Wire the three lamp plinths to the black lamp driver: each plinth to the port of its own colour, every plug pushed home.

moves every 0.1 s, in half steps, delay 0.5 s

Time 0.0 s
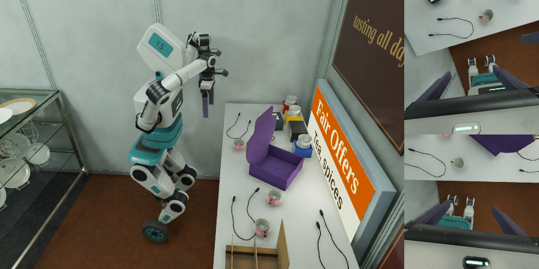C534 R505681565500600500478500402128e453629513 L501676626500600500478500402128e487628697

hold
R500496500 L500496500
R500486500e500486500 L500486500e500486500
R500470500e500468500 L500470500e500468500
R500458500e500458500 L500458500e500458500
R500450500e501456502 L500450500e499456498
R500452500e501458502 L500450500e499458498
R500458500e500460500 L500458500e500460500
R500458500e500460500 L500458500e500460500
R500458500e500460500 L500460500e500460500
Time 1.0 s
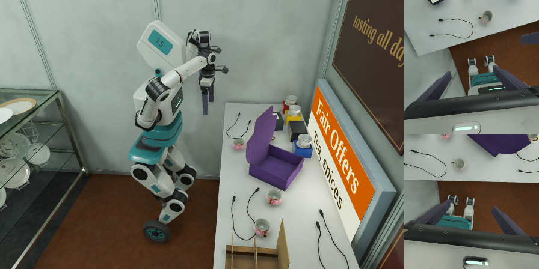C534 R505676565500600500478500402128e453626513 L501671626500600500478500402128e487625697

R500462500e500460500 L500462500e500460500
R500462500e500460500 L500462500e500460500
R500460500e500460500 L500460500e500460500
R500462500e500460500 L500462500e500460500
R500466500e499460498 L500466500e501460502
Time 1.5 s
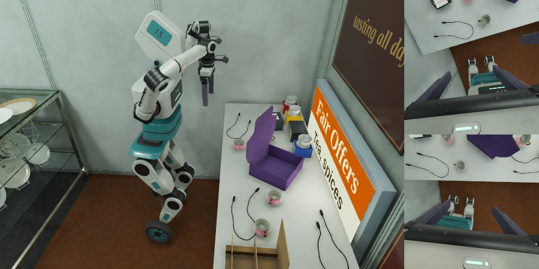C534 R505664565500600500478500402128e453614514 L501658626500600500478500402128e487613696

R500474500e501464496 L500474500e501464504
R500488500e501480498 L500488500e501480502
hold
hold
hold
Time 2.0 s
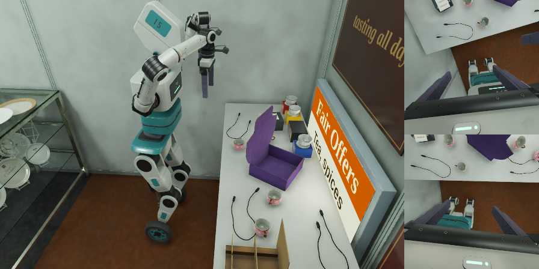C534 R505653565500600500478500402128e453603514 L501647626500600500478500402128e487602696

hold
L500498500
B500500495
B500500483
B500500470
B500500457
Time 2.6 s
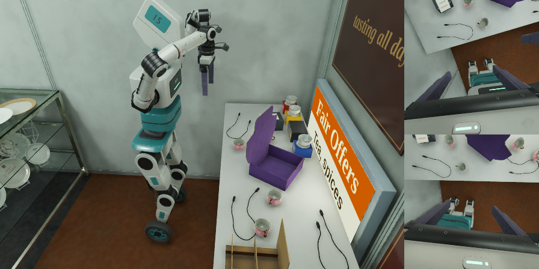C534 R505651565500600500478500402128e453598513 L501645626500600500478500402128e487597697

R499500498 L499500498 B500500446
L499500498 B500500438
B500500432
R498500499 B500500428
B500500427
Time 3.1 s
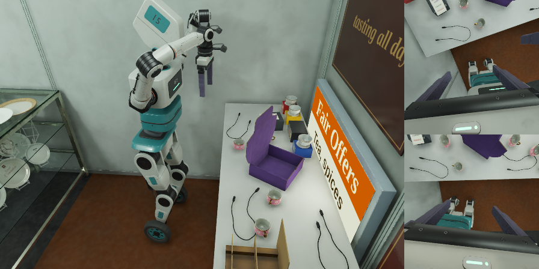C534 R502651560500600500472500404128e448598512 L501645621500600500472500404128e491597694

B500500429
B500500434
B500500441
B500500450
B500500462
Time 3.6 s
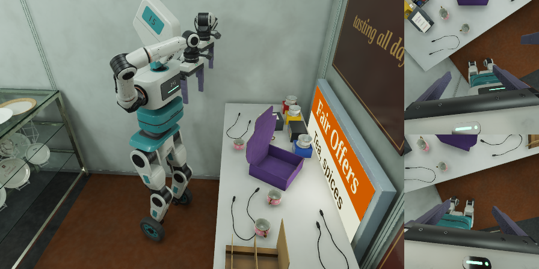C534 R486651542500600500449500414128e423599509 L501645601500600500449500414128e509597675

R502500501 B500500474
B500500488
B504500497
B515500501
L504500499 B528500500
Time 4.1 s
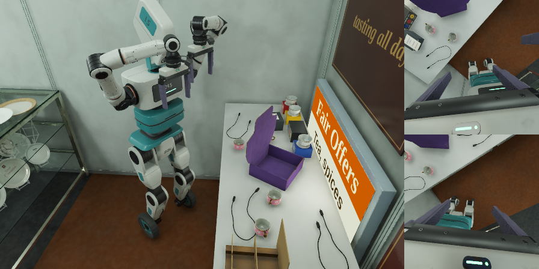C534 R468651530500600500430500428128e398599513 L496645584500600500430500428128e521597654

R507502494 B540500500
B549500500
B556500499
B561500499
B562500499
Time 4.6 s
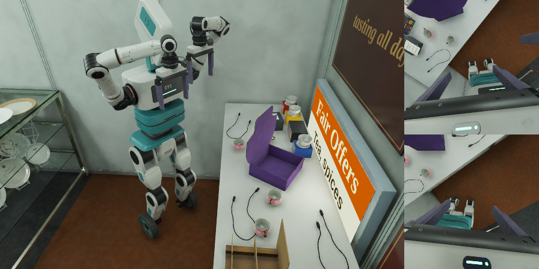C534 R468650527500600500428500430128e395599513 L497644580500600500428500430128e525597647

B559500500
B554500500
B546500499
B536500499
B524500500
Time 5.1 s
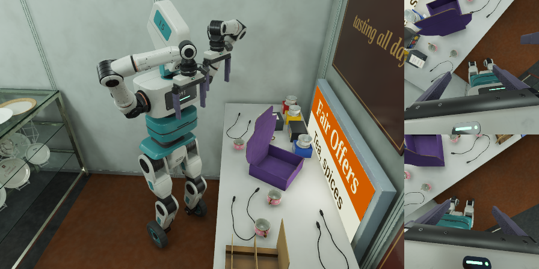C534 R489650505500600500428500431128e414598493 L519645558500600500428500431128e544597627

B511500500
B502500504
B499500514
L499500502 B499500526
B500500537
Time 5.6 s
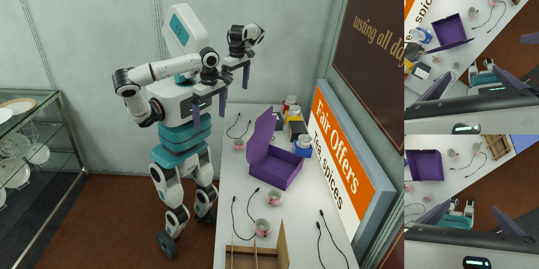C534 R507651485500600500428500431128e434598473 L537645539500600500428500431128e564597607

B501500548
R501500502 B501500557
L501500502 B500500564
B500500570
B500500574
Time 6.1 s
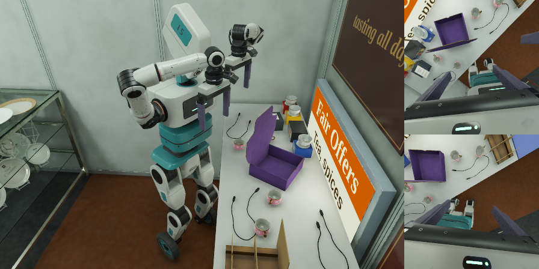C534 R512650487500600500432500427128e439598470 L539645542500600500432500427128e564597609

B500500575
B500500574
B500500572
B500500568
B500500562
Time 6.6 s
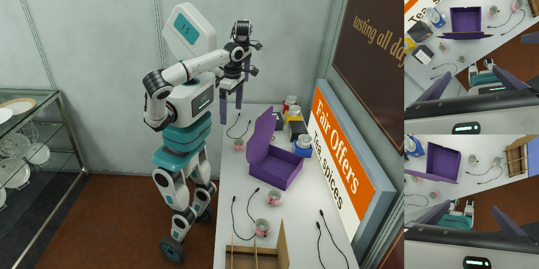C534 R531650500500600500451500413128e463598466 L544645560500600500451500413128e553597630

B500500554
B500500544
B500500533
B500500522
R499500498 B500500510
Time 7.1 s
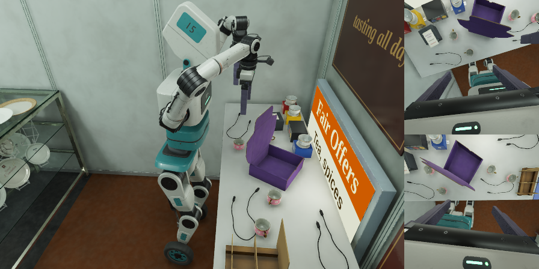C534 R547651520500600500477500403128e492598469 L543645581500600500477500403128e533597651

L501500498
hold
L499500498
R500500500
hold
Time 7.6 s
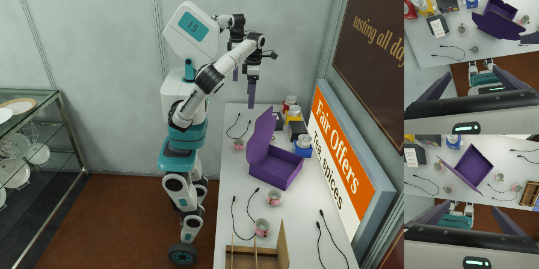C534 R553651531500600500490500400128e507598474 L541645591500600500490500400128e519597660

hold
L505518509500494500460
L512538522500486500460
L520562536500476500460
L527582546502470499500e499528544
L529590552502468499460
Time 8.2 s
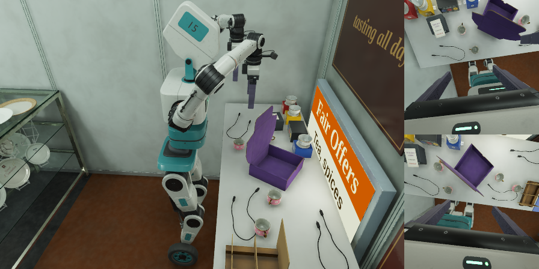C534 R553651531500600500490500400128e507598473 L541645591500600500490500400128e519597660

L526590551502468499460e516546550
L528590550502466499460
L531590552501466498480
L529588552501468498500
L526588551501468498500
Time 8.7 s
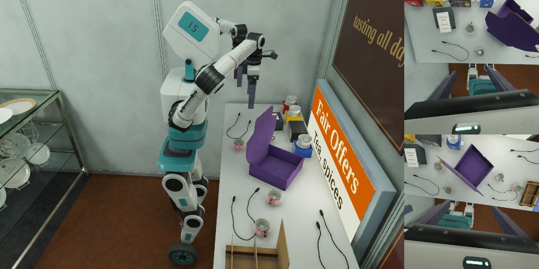C534 R553651531500600500490500400128e507599473 L546660599500600501510501400081e520602667

L526590551501466498500e509558535
L528590550501466498500e509560533
L528588550501468498500e507566533
L528588550503468497500e507572533
L529590552503468497500e502572531
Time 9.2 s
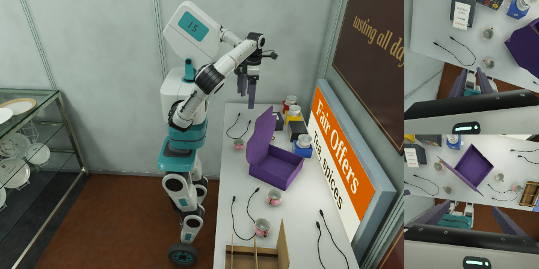C534 R553651531500600500490500400128e507598473 L554685614501600502541502409032e522615680

L529590552501468498500e497568526
L528588550501466498500e494560522
L528588550501466498500e493556519
L531588552501468496500
L529586552501468496500
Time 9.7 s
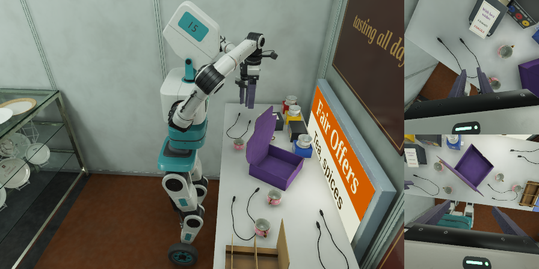C534 R553650531500600500490500400128e507599473 L561711628501600504567502426032e525633690

L526578549501470498500e496538507
L524570543501474498500
L520552534501480498500
L515532523501486498500
L507516511
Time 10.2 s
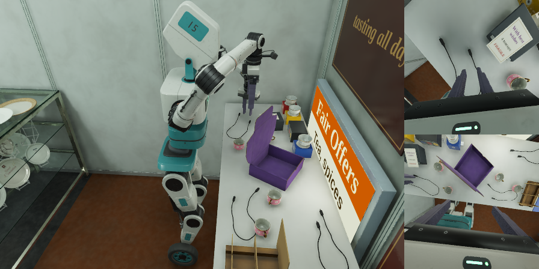C534 R553650531500600500490500400128e507598473 L569736642501600505587501451032e523649695

hold
hold
hold
hold
L501502502499500498490
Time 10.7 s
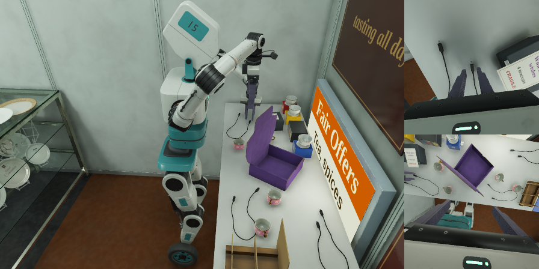C534 R553651531500600500490500400128e507598473 L574750652501600506595501470032e523656696

L502506501
L502510501500502500500
L502512501
L502512501500502500500
L502510501
L502510499
L500512500
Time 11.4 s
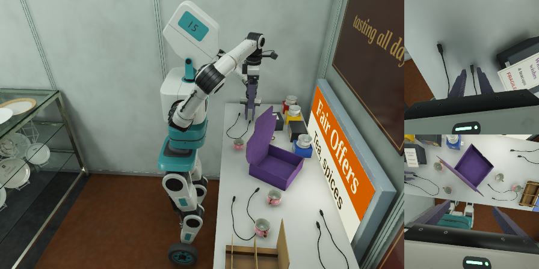C534 R553650531500600500490500400128e507598473 L575751652503600506595499469032e523656696

L500510500
L500508500
L500506500
L500506500
L502506499
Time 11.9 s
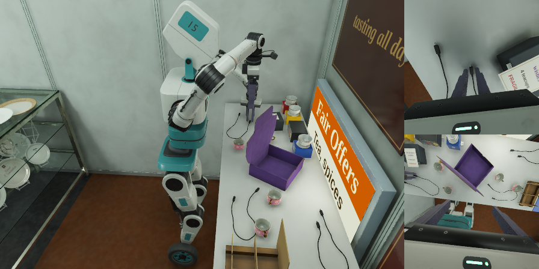C534 R553650531500600500490500400128e507598473 L576754652502600506595500468022e524657696

L502508499e502512499
L500508500
L500500500
hold
hold
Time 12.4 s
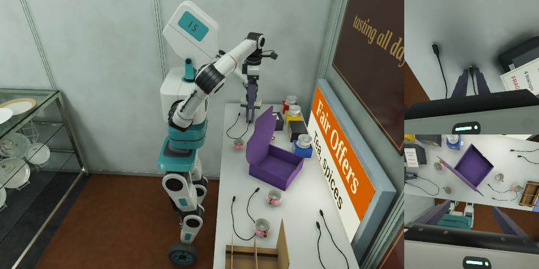C534 R553651531500600500490500400128e507598473 L575756652503600506595500468022e525657695

hold
hold
hold
L500500500500500500478
hold
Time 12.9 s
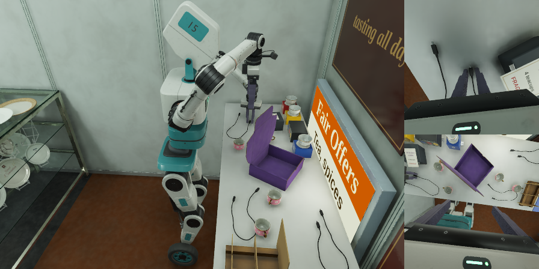C534 R553651531500600500490500400128e507598473 L576757652502600506595500468022e525659695

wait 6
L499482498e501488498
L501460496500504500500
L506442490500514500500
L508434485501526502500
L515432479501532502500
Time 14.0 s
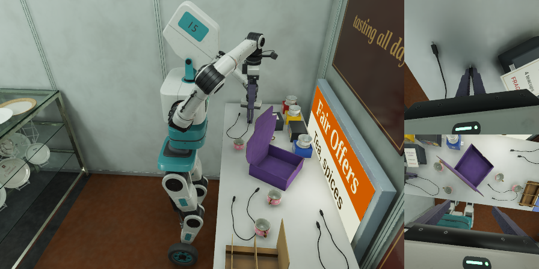C534 R553651531500600500490500400128e507598473 L576757652503600506595500468010e525659695

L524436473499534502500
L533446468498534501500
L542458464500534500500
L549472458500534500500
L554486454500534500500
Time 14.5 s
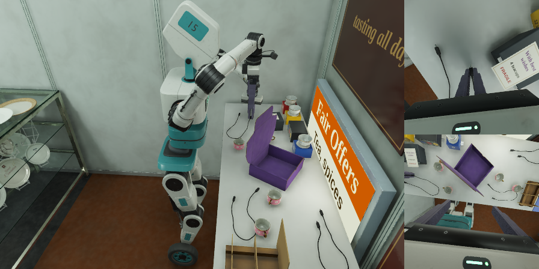C534 R553651531500600500490500400128e507598473 L577745650503600506591500458011e523655696

L558494453500534500500e552486455
L558496455500534500500e551488451
L558496455499534498500e545492452
L556496454499534498500
L556498454499534498500
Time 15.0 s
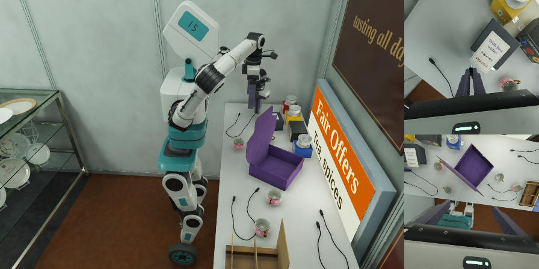C534 R553650531500600500490500400128e507598473 L586732641504600504572500431010e532650690

L556504454499534498500
L554516456499534498500
L551528459499536498500
L544542465499536498500
L538552471499534498500
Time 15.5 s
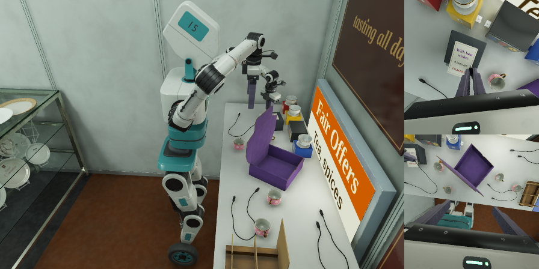C534 R553650531500600500490500400128e507598473 L602730628505600503546500411010e546648676

L529554478499530498500
L520550482499528498500
L513540488499522496500
L509528494501514498500
L503514497
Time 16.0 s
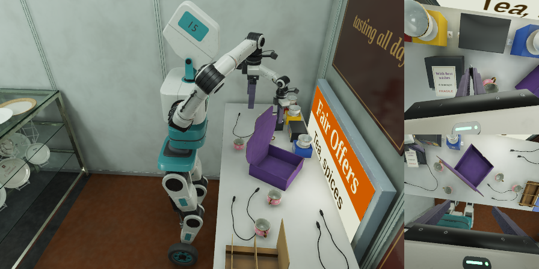C534 R553650531500600500490500400128e507598473 L616736616505600501514500401010e556653662

L500504500500502500500
hold
hold
hold
hold
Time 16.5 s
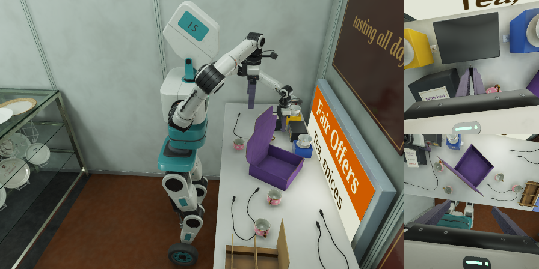C534 R553650531500600500490500400128e507598473 L622749612507600499491500400010e559660655

hold
L507498496500498500500
L514498492
L515500494
L514500498
L516500498
L518500497499500498500
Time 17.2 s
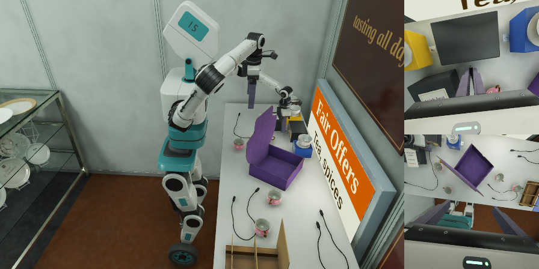C534 R553651531500600500490500400128e507598473 L622749612507600499490500401010e559661655

L522500498500500494500
L529500498499500490500
L536500496499500488500
L543500497497500488500
L543500497497500488500
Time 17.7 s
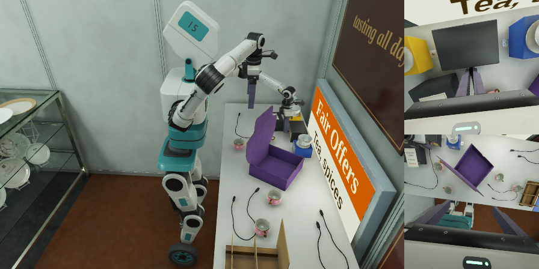C534 R553650531500600500490500400128e507598473 L625749611506600499490500400010e560662651

L543500497498498486500
hold
hold
L520500499498500492500
L506500500499500496500
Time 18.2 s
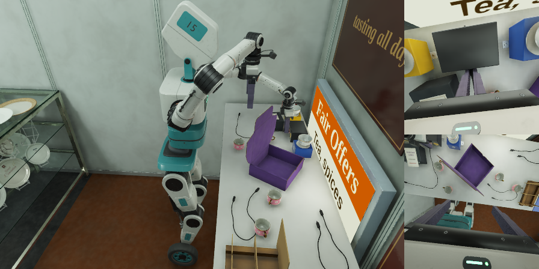C534 R552650531500600500490500400128e507598473 L626749611507600500490500400010e561663649

L500498500499500498500
L498498499498500501510
L499498498
L502498499499500498500
hold
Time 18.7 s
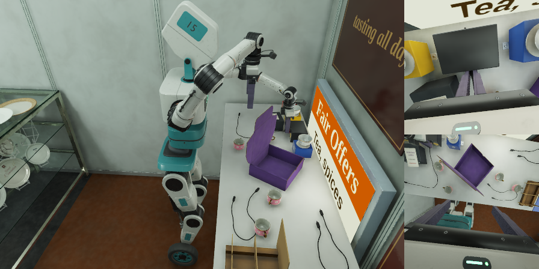C534 R552650531500600500490500400128e507598473 L627749611507600500490501400010e561663648

L502498499
hold
hold
hold
hold
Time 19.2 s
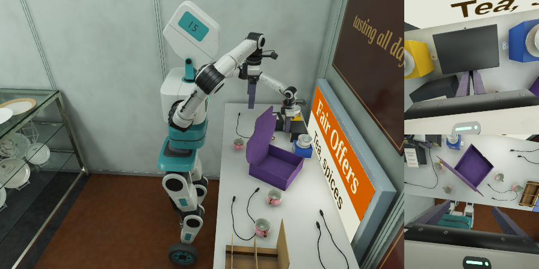C534 R553650531500600500490500400128e507598473 L627749611507600499490500400010e561663649

L492482508
L484462517500494500500
L481454522500472500500
L477458523502450499500e489466528
L478464525502440499500e486464526
L476466527502438499512
L472470528502436499500
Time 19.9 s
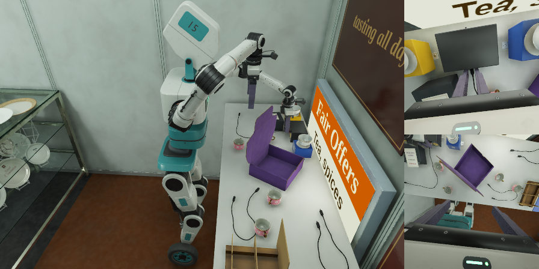C534 R553651531500600500490500400128e507598473 L626746612508600499491500400020e560661651

L471474529501438498500
L470478533503438495500
L468482534503438495500
L466486534501438496500
L464492535501438496500
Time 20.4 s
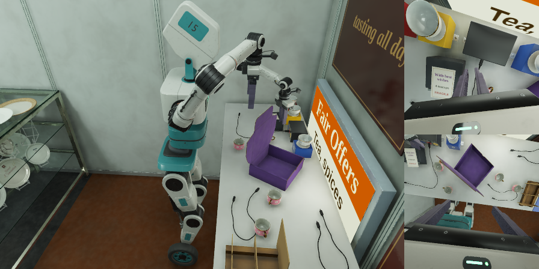C534 R553651531500600500490500400128e507598473 L620735618508600505539501408020e557652659

L464496535500436494500e480484526
L466498536502436491500
L466498536502438491500
L464500537500440492500
L464500535500438492500
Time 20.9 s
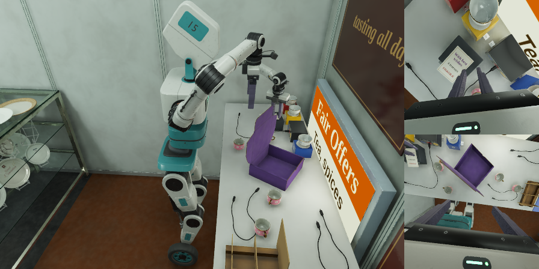C534 R553651531500600500490500400128e507598473 L611730628508599511584499446032e552648668

L466500534501438489500
L466500534501438489500
L464500537501438489500
L464500537501438487500
L466500536502440485500e471496524
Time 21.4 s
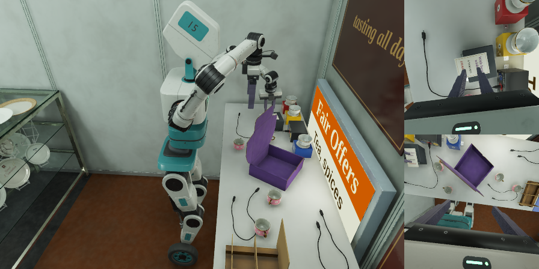C534 R553651531500600500490500400128e507598473 L601730638508598517600491502032e545645677

L466502536503440487500
L466502534500440485500
L464502535500440485500
L464502535500438484500
L466502534500438484500
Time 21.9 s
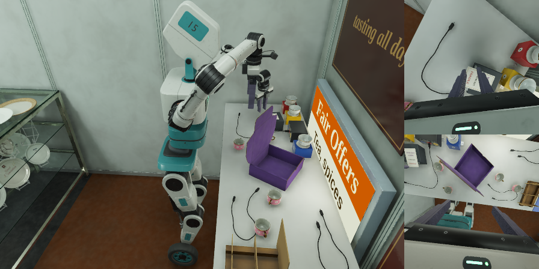C534 R553651531500600500490500400128e507598473 L592730647508597522580480557032e537646685

L466502534500440484500
L466506536502440483500
L466510534501440481500
L466514534501442481500e465510518
L467518532501442481500
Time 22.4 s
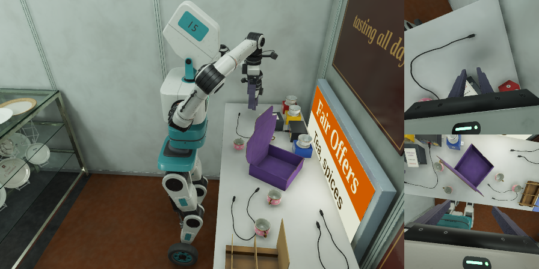C534 R553650531500600500490500400128e507598473 L582730657508596527532472591032e528648692

L471522529499440480500
L471526529499440480500
L472530528501442479500
L476532525500442477500
L477536523500442477500
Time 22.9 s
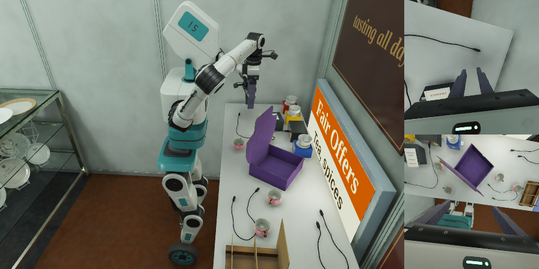C534 R553651531500600500490500400128e507598473 L573733667509594532473471592032e518652698

L479538522500444477500
L482536517501448479500
L483532515499454482500
L489524511500464484500
L493516506499476490500
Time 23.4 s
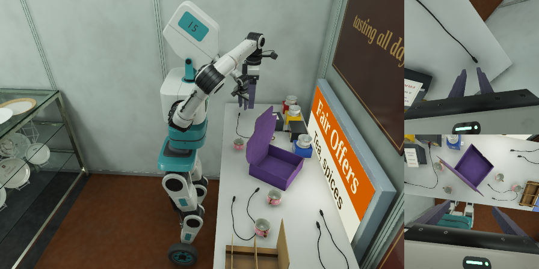C534 R553650531500600500490500400128e507598473 L565741674509593536423483562032e510657702

L496508501499488496500
hold
hold
hold
hold
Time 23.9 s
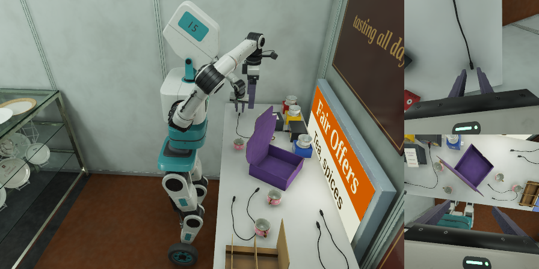C534 R553650531500600500490500400128e507598473 L561749678509591540403499524032e507660703

L501512502499502498490
L501524502
L500528500500502500500
L500524500
L500516500
hold
L500502500
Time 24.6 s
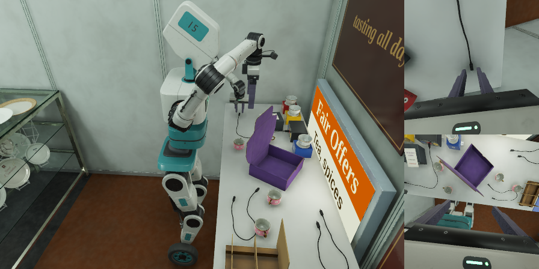C534 R553651531500600500490500400128e507598473 L561751678509591540402500522032e507660703

L500502500500500500478
hold
hold
hold
hold
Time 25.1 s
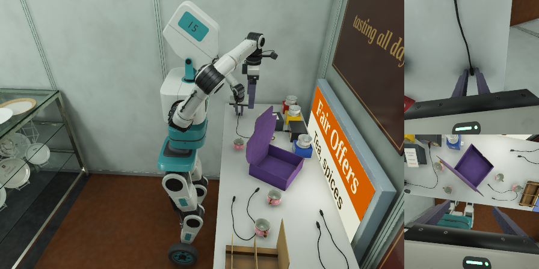C534 R553650531500600500490500400128e507598473 L561756679510591540403500523022e509661702

hold
L511482501
L526458505500504500500
L548436508495526504500
L569426510491548506500
L589436513491558506500
L602452516493562506500
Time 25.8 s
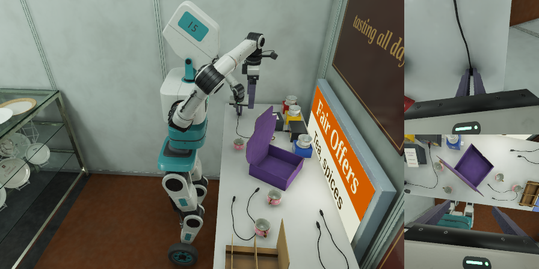C534 R553651531500600500490500400128e507598473 L560756679509591540403500522010e510661702

L611468518494562502500
L613480519494562500500
L613486519497564497500
L614490516498564494500
L612506517500562492500
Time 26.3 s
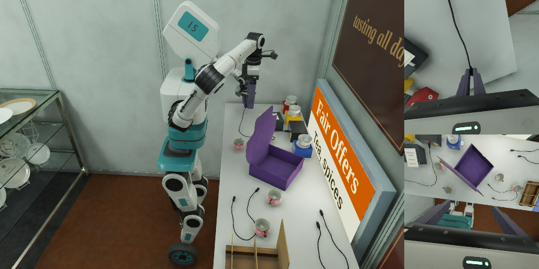C534 R553650531500600500490500400128e507598473 L576740681517594531414499551010e506659703

L608524516502562491500
L591546513503556489500
L569558508505550488500
L543554505506538490500
L525542501502526493500
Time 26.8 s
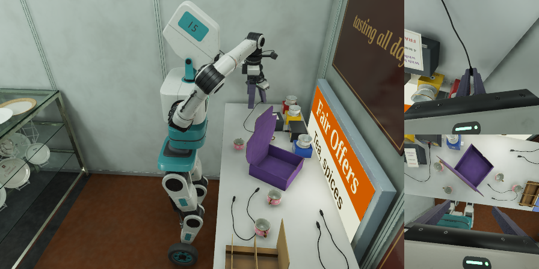C534 R553650531500600500490500400128e507598473 L607734686529595512457502590010e516656699

L511524501501512496500
L502508501
hold
hold
hold
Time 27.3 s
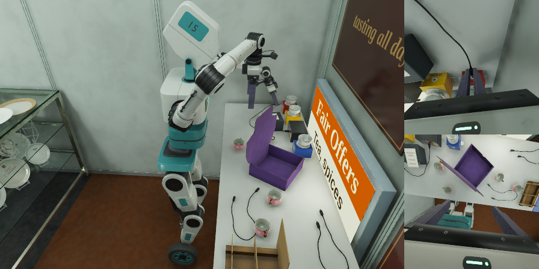C534 R553651531500600500490500400128e507598473 L629745689539592498504501600010e530661692

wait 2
L506500498500502500500
L512500497501502502500
L512502499
L512502499
L514500498501500498500
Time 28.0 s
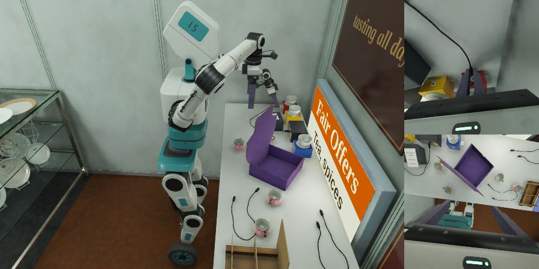C534 R553651531500600500490500400128e507598473 L630748689541591496509500600010e531663691

L518500497
L522500498499500496500
L529500498498500492500
L536500496499500488500
L543500497501498487500
